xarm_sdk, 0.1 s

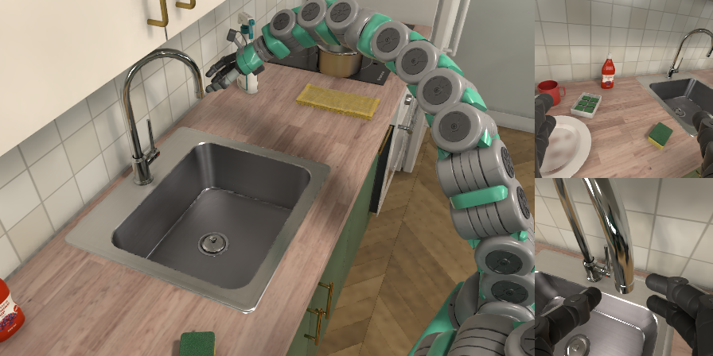R 855 -184 1160, 63 52 -57, 64 -77 0, 42, tips 0 -30 145, 12 29 146, -12 29 147. L 220 508 1252, 94 -16 -29, -14 -99 9, 126, tips 0 75 145, 12 -74 147, -12 -74 147. Camera 30 541 1754, 51 -57 -64, -75 -66 0
right.set_servo_cartesian([855.4, -184.4, 1160.2, 179.6, -55.3, 40.2])
right.set_gripper_position(282)
right.move_thumb(0.0, -30.0, 145.3)
right.move_index(11.5, 28.5, 146.5)
right.move_middle(-11.5, 29.4, 146.7)
left.set_servo_cartesian([220.4, 507.7, 1252.4, 162.2, -72.1, 8.7])
left.set_gripper_position(850)
left.move_thumb(0.0, 75.2, 145.4)
left.move_index(11.5, -74.1, 146.5)
left.move_middle(-11.5, -74.1, 146.5)

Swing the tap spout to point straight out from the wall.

right.set_servo_cartesian([875.5, -168.1, 1161.3, 179.9, -55.7, 40.0])
right.set_gripper_position(286)
right.move_thumb(0.0, -30.1, 145.3)
right.move_index(11.5, 28.7, 146.5)
right.move_middle(-11.5, 29.5, 146.7)
left.set_servo_cartesian([220.3, 507.9, 1252.4, 162.2, -72.0, 8.7])
